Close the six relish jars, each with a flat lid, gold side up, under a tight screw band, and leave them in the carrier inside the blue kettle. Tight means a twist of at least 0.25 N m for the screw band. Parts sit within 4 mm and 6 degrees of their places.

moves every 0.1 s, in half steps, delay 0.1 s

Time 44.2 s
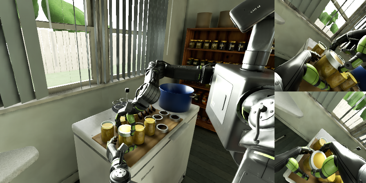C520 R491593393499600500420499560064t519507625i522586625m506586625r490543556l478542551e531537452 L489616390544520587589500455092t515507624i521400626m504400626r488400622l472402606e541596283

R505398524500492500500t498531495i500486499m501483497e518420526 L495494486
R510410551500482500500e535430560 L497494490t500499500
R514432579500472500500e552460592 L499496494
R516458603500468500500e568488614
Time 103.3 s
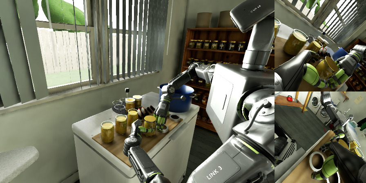C520 R544625443500600500455500411077t515502625i523593626m506594625r490540566l479539559e608548507 L520616429574521564565500424079t515498625i521405626m504405625r488405622l472404606e532600312

R501512498t500503500i500497500m500496500r500500501 L521502512t500491500i500505500m500504500r500505500l500505502
R501506498t500503500i500499500 L511500505t500492500i500509500m500510500r500509500l500508503
Rt500511500i500495500m500495500r500500499l500500499 L506500502t500490500i500511500m500512500r500511500l500511502
Rt501525498i500488500m500488499r500500497l500500497 Lt500504499i500510499m500512500r500511500l500514501
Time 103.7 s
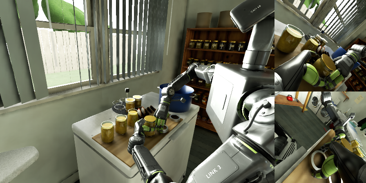C520 R544627443500600500455500411071t515505625i523591626m506591625r490540566l479539559e608549507 L523617431574521564565500424066t515493625i521412626m504411625r488412622l472410609e532601313

Rt502536494i499482499m500482497l501500497 L501498498i500506500m499500500r500503500l500511500
Ri499482499r500500497 Lt500487500i500504500m500502500r500501500l500499499
Rt502535493i498480499m499480497r500500497l501501497 Lt501469497i500507500m500503499r500501500
R501496496 Lt502459493i499513499m500509499r500503500
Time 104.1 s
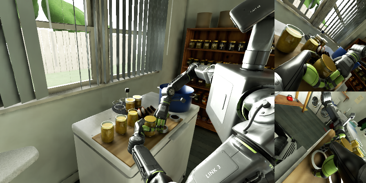C520 R544627443500600500455500411065t516509625i524589626m506589625r490540563l479539556e608549507 L523617431574521564565500424063t516494625i521417626m504415625r488416622l472419609e532601313

R500482497500498500500r500500497 L500496497t502463493i499515499
R500462497500494500500m500481497r500501497l500500498 Lt502463492i499520498m500514498l500503501
R497436498500474500500t501534493i499482499l500500498 L500494497t501464492i500520497
R495414496502452501500 L500492497
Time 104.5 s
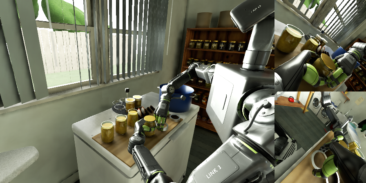C520 R544619443500600500463500407064t516509625i523588626m506589625r490541559l479540553e608547507 L523617431574521564565500424060t516490625i521416626m504415625r487415622l472418609e532601313

R493398493502432501500t501532494i499483499m501483497r500501498l500501498 L495492494r501505499l500501500
R493394490501416498500t501530495i499484499m501484497e425490498 L491492489
R485400487501410498500t501528496i499485499m500485498e398486490 L483494483
R474410481501410498500t501527496i499486499r499501499l500501499e379490479 L478494479
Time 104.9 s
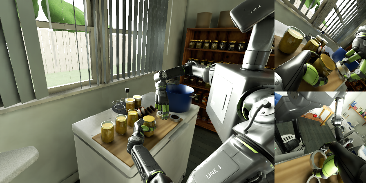C520 R541598441499600500520500402065t515508625i524588626m506589625r490541557l478541551e594545506 L521616429574521564565500424060t516490625i521416625m504415625r487415622l472418609e532600312

R455438467501410498500t501526496i499487499m500486498e359500462 L473494476
R435466453501410498500e338502437 L471494472
R421486442501410498500t501525497i499488500m500487498r500501499e336502413 L470496470
R415494441500410500500e349498395 L471500472
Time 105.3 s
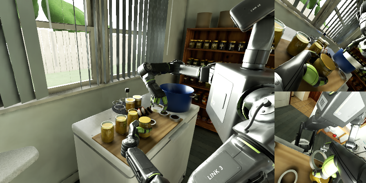C520 R528589433500600500577500436065t515508624i524588625m507589625r490542556l478542551e562545493 L514616424574521564565500424060t515490625i521416625m504415625r487415622l472418609e531599309

R416502439500410500500e369476385 L473492476
R421512442502414501500e392456380 L479498478
R437518454502428501500t501527496i499487499m500486498e423458395 L485494484
R458528469502446501500e449468416 L491498489
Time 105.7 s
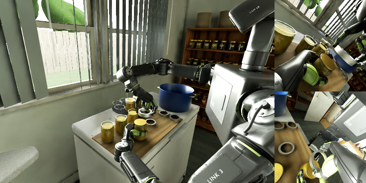C520 R511591421501600500600499493065t515508624i524588626m506589625r490543556l478542551e539538469 L509616419574521564565500424060t515490625i521416625m504415625r487415622l472418609e531598308

R481526486500470503500t501528496i498486499e476480455 L496502495
R495514496500488503500e491490481 L501502498499500502500
L500498500
R502502501t501527496i499487500
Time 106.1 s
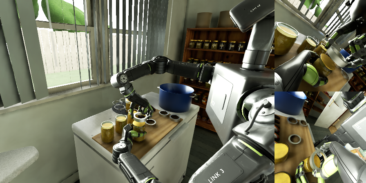C520 R508596419500600500600499508065t515508624i523588625m506589625r490543556l478542551e535535463 L508617418574521564565500424060t515490625i521416625m504415625r488415621l472418609e531598308

L500498500
hold
hold
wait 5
Lt500463492r500505500
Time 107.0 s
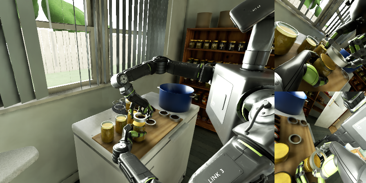C520 R508596419500600500600500508065t515508624i524588625m506589625r490543556l478542551e535535463 L508617418574521564565500424060t516490625i521416625m504415625r488415621l472418609e530598308

R503498502
hold
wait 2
R501506498
R497520500
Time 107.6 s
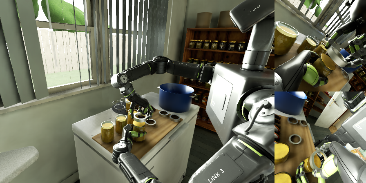C520 R508596420500600500600500508065t515508624i524588625m506589625r490543556l478542551e535535463 L508617418574521564565500424060t516490625i521416625m504415625r487415622l472418609e530598308

R496530502
R499532502
R503530500
R503522500
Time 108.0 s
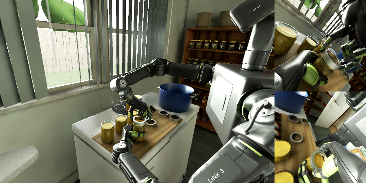C520 R507602420500600500600500508065t515508624i524588625m506589625r490543556l478542551e535540462 L508617418574521564565500424060t516490625i521416625m504415625r487415622l472418609e530598308

R503508500499522502500
R504496501499560502500
R503496502500584500500t502525497i498489499m500487498
R503500502500592500500
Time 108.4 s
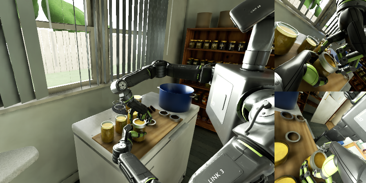C520 R507604420500600500598500479065t515508624i524587626m506588625r490543556l478542551e538542469 L508617418574521564565501424060t515490625i521416625m504415625r487415622l472418609e530598308

R503500502500596503500
R503502502499596502500t502524497i499489500
R502500501500594500500
R502500501500594500500t502522498m501488499
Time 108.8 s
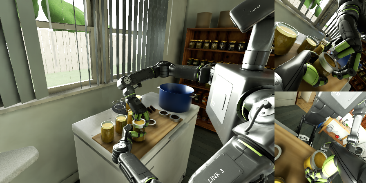C520 R508605420500600500561500420065t515509624i523588625m506589625r490543556l478542551e549545483 L508617418574521564565500424060t515490625i521416625m504415625r487415622l472418609e530598308

R502502501499596502500
R503502502500596503500t502523498i498488500m500487499
R503502502502596501500
R504502501500592500500t502525497i498486500m500485498
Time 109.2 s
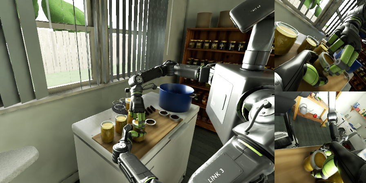C520 R508605420500600501494501400065t516509625i524588625m506590625r490543556l478542551e562543494 L508617419574521564565500424060t515490625i521416625m504415625r487415622l472418609e530598308

R503502500500584500500t502527496i498484500m500484498
R503502500500574500500t501529495m500483497
R504502501502566501500i498483499
R504502501503568500500t501530495m500482497
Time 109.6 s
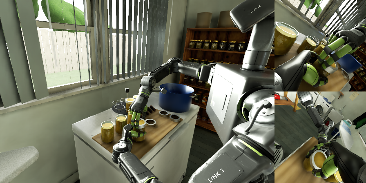C520 R508605420500600500443500418064t516509625i524588625m506589625r490543556l478542551e567539497 L508617419574521564565500424060t515490625i521416625m504415625r487415622l472418609e530598308

R503502500501576498500
R503504500503584500500t501529495
R503504500503592500500t500528496i498484500m500483498
R502502501503596500500t500527496i498485500m500484498
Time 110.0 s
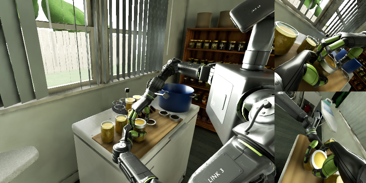C520 R508605419500600500405500468064t517509625i524588625m506589625r490543556l478542551e563543494 L508617419574521564565500424060t515490625i521416625m504415625r487415622l472418609e530598308

R502502501503596500500t500526496m500485498
R502504501503596500500t500519498i499489500m500489499
R502504501503596500500t500505500i500497500m500497500
R502502501503596500500t500501500i500499500m500499500
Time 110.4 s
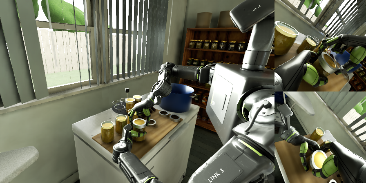C520 R508605419499600499408500538065t517509625i524588626m506589625r490543556l478542551e549550482 L508617419574521564565500424060t515490625i521416625m504415625r487415622l472418609e530598308

R502502501501596498500i499500500
R503502500502594497500t498506500i499499500m500498500r500497510l501497509
R503502500502594497500t498514499i499495500m500495500r500498508l501498507
R500500500503594500500t499523498i499489500m500490499r500499504l501499504
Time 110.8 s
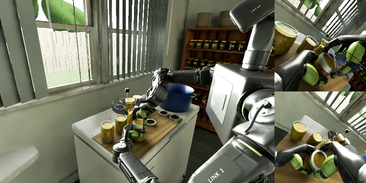C520 R508606419500600499447501585068t517506625i524589625m507589625r490542557l478541552e541554471 L508617419574521563565500424060t515490625i521416625m504415625r487415622l472418609e530598308

R502498501503574500500t501527497i499487500m499487499r500500497l500501498
R503498502501536498500t502525497i499489500m499489499r500500497
R503498502t502523498i499490500m499490499r500500497l500501498
Rt501521498i499491500m500491499r500501497l500501498
